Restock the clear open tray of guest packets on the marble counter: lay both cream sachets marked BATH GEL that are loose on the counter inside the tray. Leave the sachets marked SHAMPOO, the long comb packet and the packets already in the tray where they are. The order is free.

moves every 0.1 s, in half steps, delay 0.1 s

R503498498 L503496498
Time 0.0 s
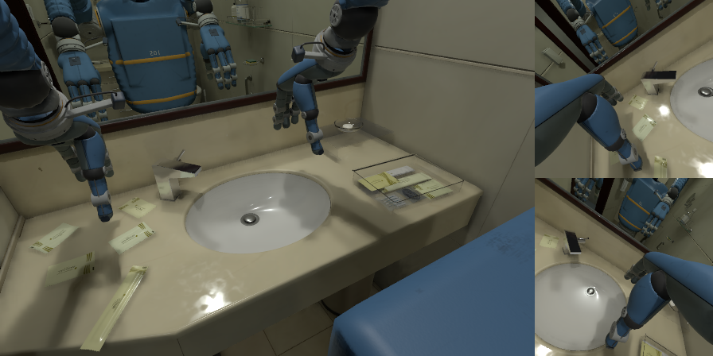C533 R518577430500600500454500589154t526483696i537667699m507668700r478668694e575432336 L404588386500600500546500411154t526517696i537333698m507332700r478331694e449441287

Lt511494502i500495498m500498500
Lt559458501i503476489m500486498r499494498
Lt591411479i506455473m500464493r498481493
R503496500 L503496500t577374447i509448462m501438473r494454477
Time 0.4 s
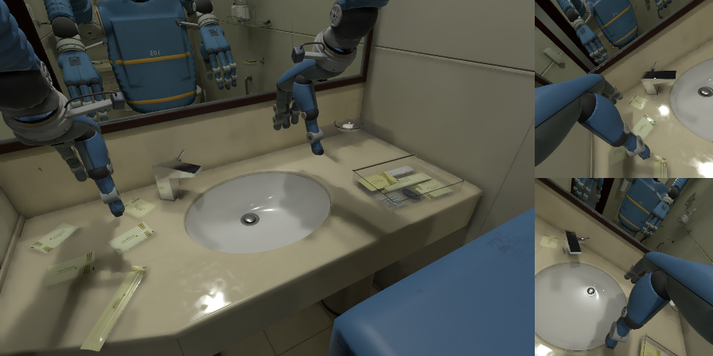C533 R518578429500600500454500589154t526483696i537667699m507668700r478668694e575432336 L404588385500600500546500411146t569493700i539319693m507322699r477327692e449441287

Lt514368427i506465471m501444467r494455474
Lt472406442r494465473
Lt465453472i501492491m500487487r497483483
Lt482487494i501494493r499491490
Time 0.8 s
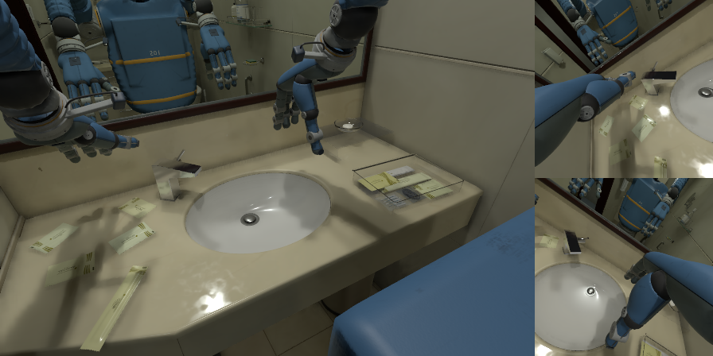C533 R518577430500600500454500589154t526483696i537667699m507668700r478668694e575432336 L404588386500600500546500411048t604342622i545279664m508259666r470275661e449441287

Lt492497501i501494493
Ri499500500m500497500 Lt499500500m500499500
Ri496500500m500469498r500484502 Lt498499499i501494492r500499500
Ri493500499m501431477r500434490
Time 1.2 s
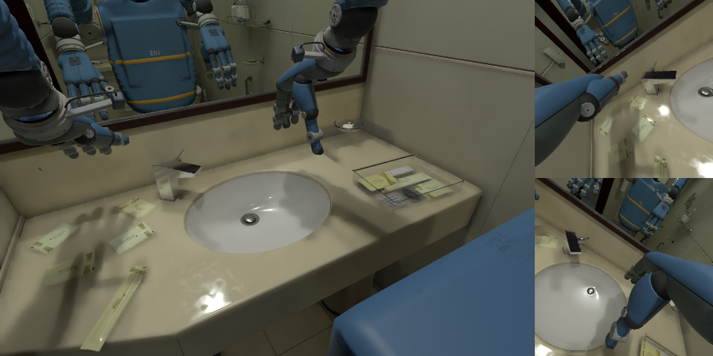C533 R518577430500600500454500589154t526483696i536667698m507665700r478668694e575432336 L404588386500600500546500411044t593336620i546276661m508255662r470269655e449441287

Ri492500499m503416440r502407454 Lt499499499
Ri494501499m503441434r504424417
Rm502476455r504467429
Ri499500500
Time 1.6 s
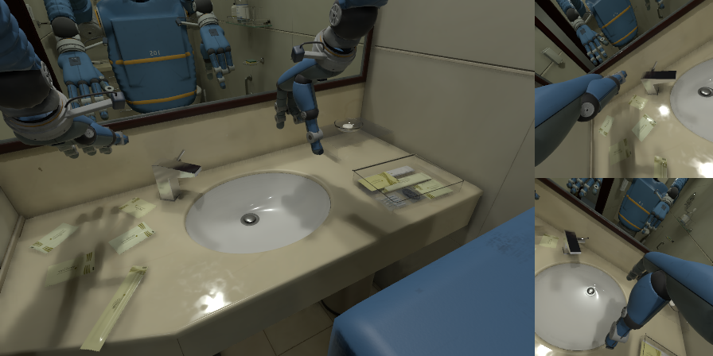C533 R518577430500600500454500589111t526483696i527668697m510572635r481565627e575432336 L404588386500600500546500411044t592335618i546276660m508255663r470268655e449441287

Rm501499491r500500490
Rt500501500i500499500m501500493
R507500499502496503500t500509502i500491503 L500494503497502502500
R510504500506492508500t500514502i500486502m500500498 L495494507492506503500
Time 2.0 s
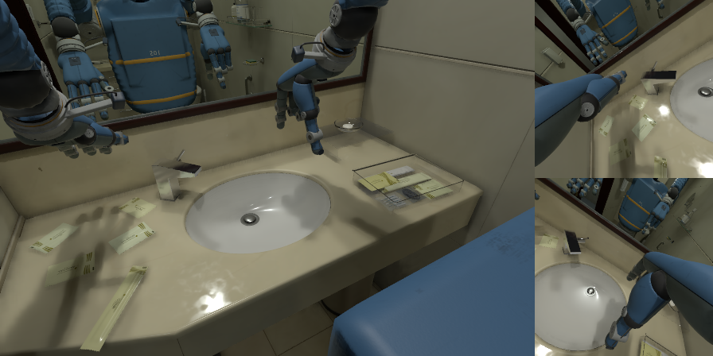C533 R518577430500600500454500589109t527483696i527666698m511570621r482564607e575432336 L404588386500600500546500411043t592335618i546276660m508255663r470268655e449441287

R518512501513484513500t500513501i500483501 L488490514485512507500
R525520503518478519500t500508500i499489499 L483490521476518511500
R532526505523474523500i499489500 L477488526471522515500
R534528504523470525500i500486500 L477488529470524516500
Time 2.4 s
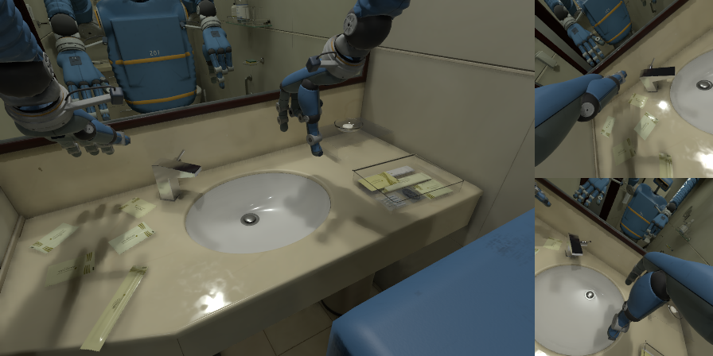C533 R519579430494600507447491584083t527499701i526647699m511570620r481564607e584431343 L402588387497600491540493409043t592335618i546276660m508255663r470269655e450443289

R532530505524470527500t500504498i500487500 L474488528470524516500
R531528504524468527500t500510500i500488500 L474488525470524516500
R531530504524468527500t500512500i500487500 L473490527470524516500
R532530505522468528500t500512500i500488500 L474490525470524516500
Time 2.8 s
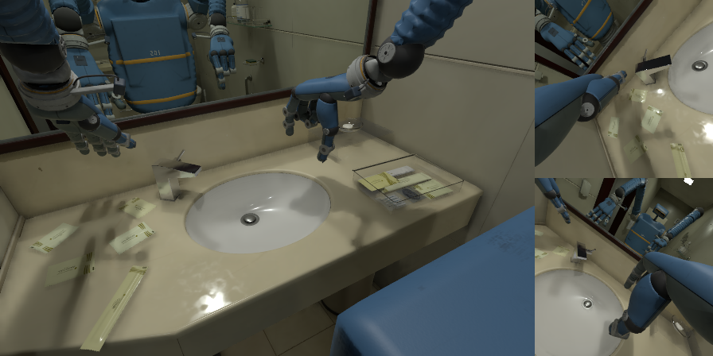C533 R523584432480596519437472572068t527506698i526630700m511570620r481564607e608437362 L397586391487596475529479407043t592335618i546276660m508255663r470269655e451448296

R532530505522470528500t500511500i500488500 L476492524472524517500
R532530508522470528500t500511500i500495500 L478492520476520514500
R531528506521472527500t500511500i500496500 L483494514483516511500
R527524505519474524500t500511500 L486494508488512507500
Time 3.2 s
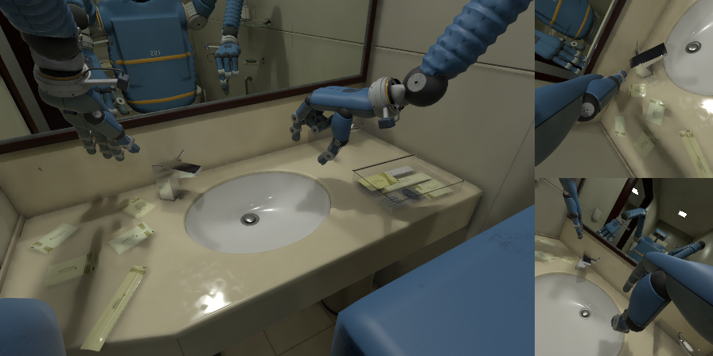C533 R527588434464589527431455556048t527520698i527618700m511570620r481564607e633453378 L393585394476589462520466408043t592335618i546275660m508255663r470269655e453455304

R522520503515480519500t500511500 L491494505494508505500
R517514502510486513500t500502500i500495500r500500499
R511508501506490508500t501510498i502486498m500500496r500501496
R504504499t500506500i500497500m500501500r500501500
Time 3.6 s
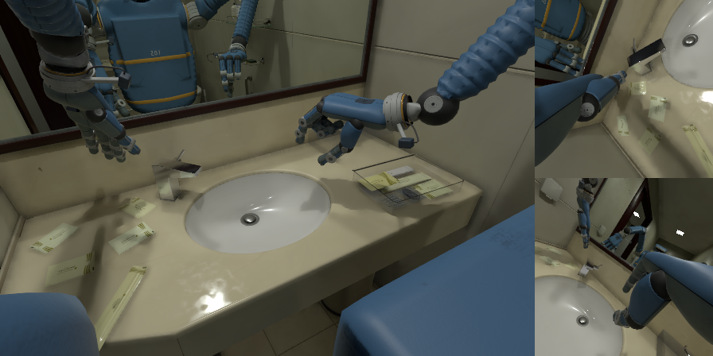C533 R529591435453583530430444544036t527530698i527614700m511570619r481564606e651469385 L391584395472587459517462409043t592335618i546275660m508255663r470269655e453459307

Rt499502500i499505500m500500501r500500502
Rt499498501
hold
R500496497
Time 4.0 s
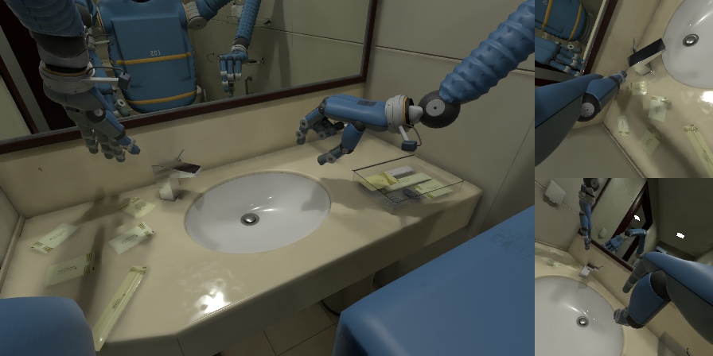C533 R530592435451582530430443542033t526534698i527616699m511570619r481565607e654472386 L391585396472587459517463409043t592335618i546275660m508255663r470269655e453459307

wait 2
R499496496
R498492494 L499496493
hold
R498492494
hold
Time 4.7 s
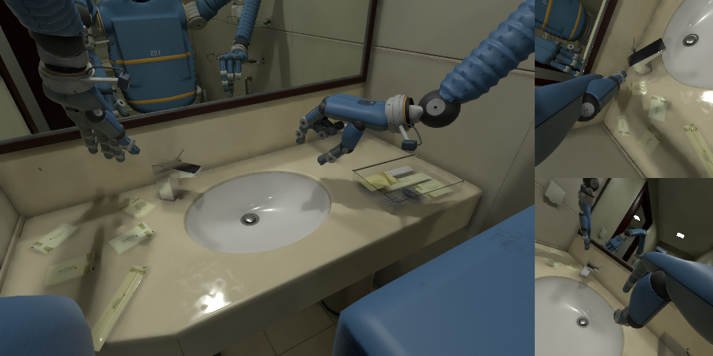C533 R530591435451582530430443543033t526534698i527616699m511570619r481565607e654472386 L391584395472587459517463409043t592335618i546275660m508255663r470269655e453458307

hold
hold
L499520496
L499548493
L498586491
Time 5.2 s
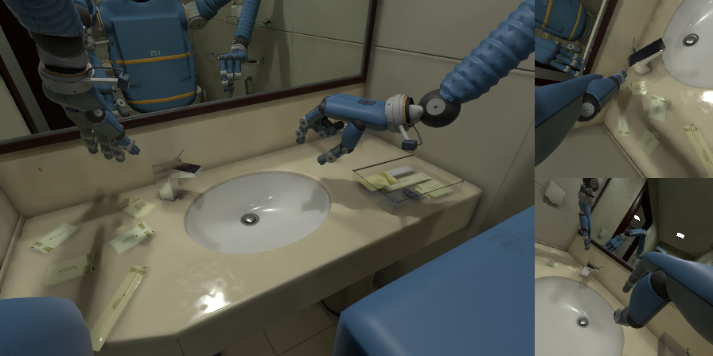C533 R530591435451582530430443543033t526534698i527616699m511570619r481565607e654472386 L391585395472587459517463409043t592335618i546275660m508255663r470269655e453458307

L499616488
L497632490
L499638488
L500626490
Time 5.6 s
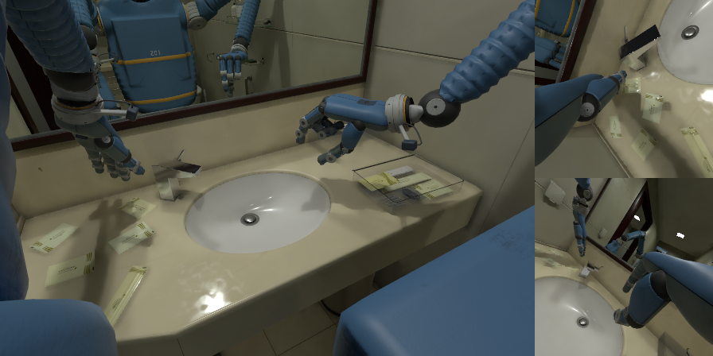C533 R529591435451582530430443543033t526534698i527616699m511570619r481565607e654471386 L391603394472587459517462409043t592335618i546275660m508255663r470269655e451466311

L501606492
L501580494
L500558497
L500538497
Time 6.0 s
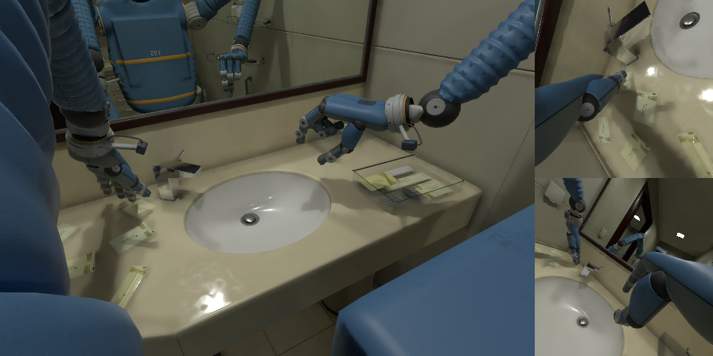C533 R529591435451582530430443543033t526534698i527616699m511570619r481565607e654471386 L391619393472587458517462409043t592335618i546275660m508255663r470269655e450476317

L500526497
hold
hold
hold
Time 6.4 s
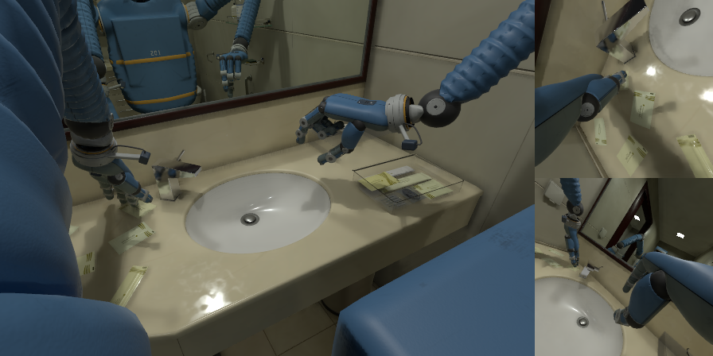C533 R530591435451582530430443543033t526534698i527616699m511570619r481565607e654471386 L391624393472587459517462409043t592335618i546275660m508255663r470269655e450479318

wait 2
L500500497
L500504497
L500506497
L500508497
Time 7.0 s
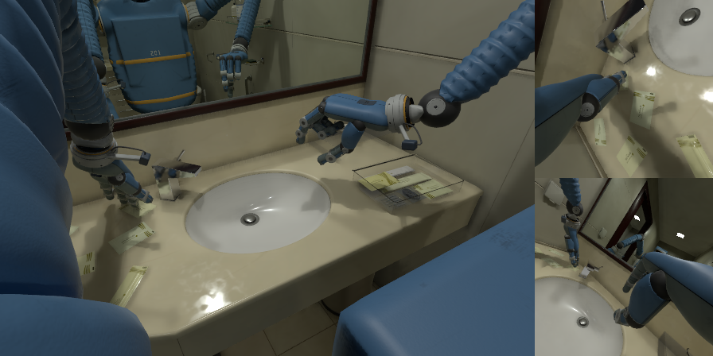C533 R530591435451582530430443543033t526534698i527616699m511570619r481565607e654472386 L391624393472587459517463409043t592335618i546275660m508255663r470269655e450479318

L499506496i501495493
Li501494492
Li502494491
Li502494490
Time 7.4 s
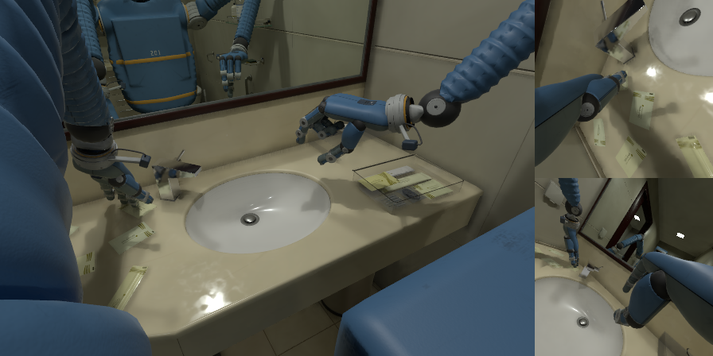C533 R530591435451582530430443543033t526534698i527616699m511570619r481565607e654472386 L391625393472588461517464408044t592335618i546275660m508255663r470269655e450480318

Li502497493
Li502496491
Li500499500
Li499500503
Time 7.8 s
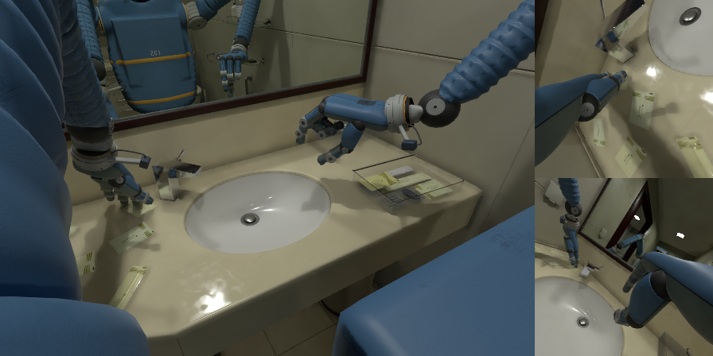C533 R529591435451582530430443543033t526534698i527616699m511570619r481565607e654472386 L391626393472587460517464408046t592335618i548271651m507255662r470269655e450480318

Li499503505
L500502497m501501500
hold
hold
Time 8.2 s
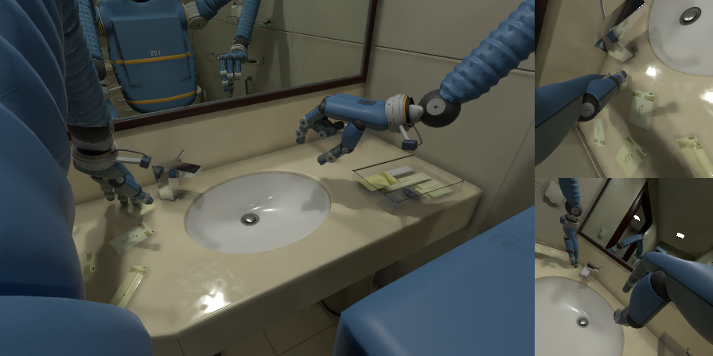C533 R530591435451582530430443543033t526534698i527616699m511570619r481565607e654472386 L391626393472587460517464408045t592335618i547272655m507255663r470269655e450480319

L500502497i500499500
L499502496
hold
L499502496m502499500
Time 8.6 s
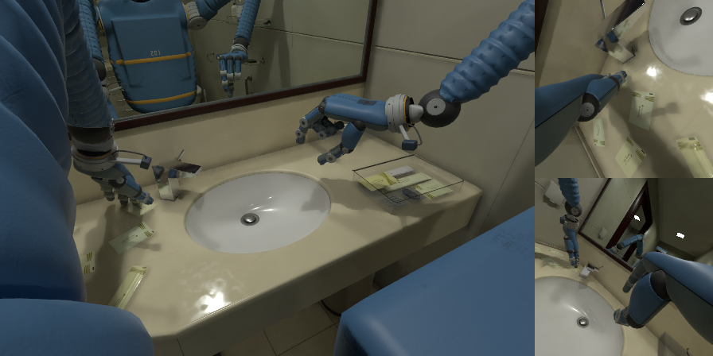C533 R530591435451582530430443543033t526534698i527616699m511570619r481565607e654472386 L391626393472587461517464408046t592335618i546270654m507256662r470269655e450480319

Li501500500
Li501500499
hold
L502502496i501501500
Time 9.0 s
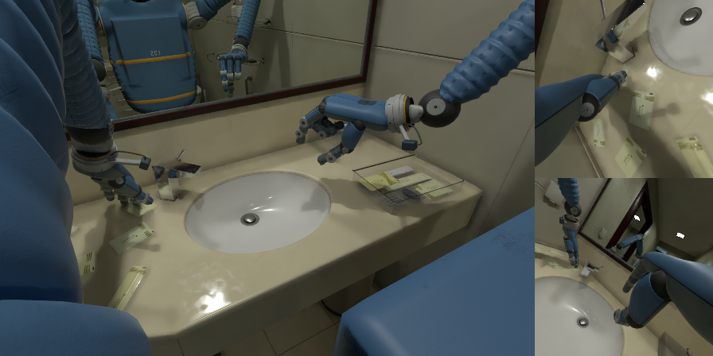C533 R530591435451582530430443543033t526534698i527616699m511570619r481565607e654472386 L391626393472588461517465408046t592335618i547271654m508255662r470269655e450480318

Li500501500m501501500
L502502496494500499500
L503498498492498499500
L508498497492496499500i500500501m502501501
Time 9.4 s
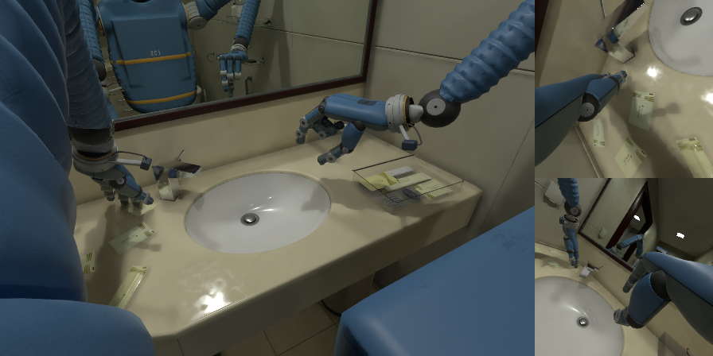C533 R530591435451582530430443543033t526534698i527616699m511570619r481565607e654472386 L391626394472588461517465408046t592335618i547271653m507255661r470269655e450480319

L516500498492490499500
L526504497492484499500m502501502
L540504499492476499500
L556504499493468501500
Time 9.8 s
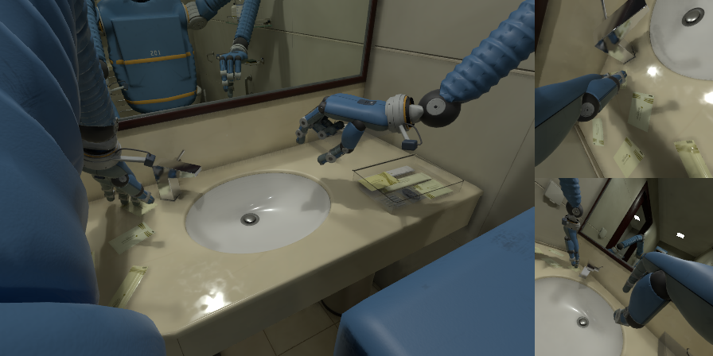C533 R530591435451582530430443543033t526534698i527616699m511570619r481565607e654472386 L393626394474587459521464409046t592335618i546271654m508254661r470269655e452481320

L567504498493466501500m502502503
L575504495493466501500m502503504
L573502489492476499500m502504504
L566502484
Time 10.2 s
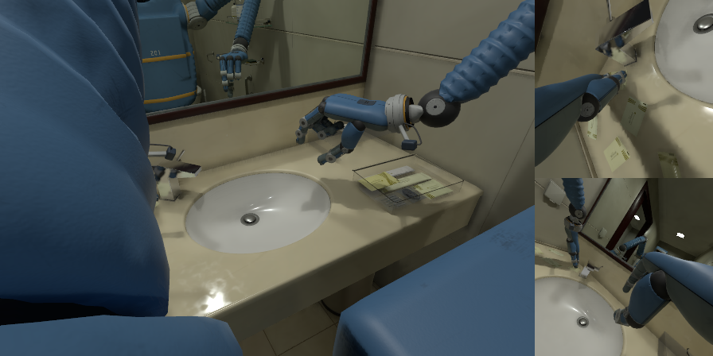C533 R530591435451582530430443543033t526534698i527616699m511570619r481565607e654472386 L401626394481587455537464414046t592335618i546271654m507254661r470269655e464481324

L562504482492494496500
L559504481i502501501
L559504481493496495500
L562504484493496495500i502501502
